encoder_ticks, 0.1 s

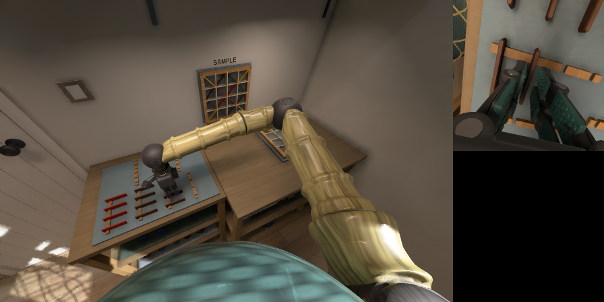R joints 92 9 79 113 88 80 -5, 514 197 847, 0 0 -100, 95 32 0, 17. Torso joints 603. Base. Camera 132 -9 1455, 71 -8 -70, -11 -99 0
3099,2155,2951,3333,3052,2954,1989,17,603,0,0,2048

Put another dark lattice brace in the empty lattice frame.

3095,2154,2945,3332,3046,2949,1990,17,604,0,0,2048
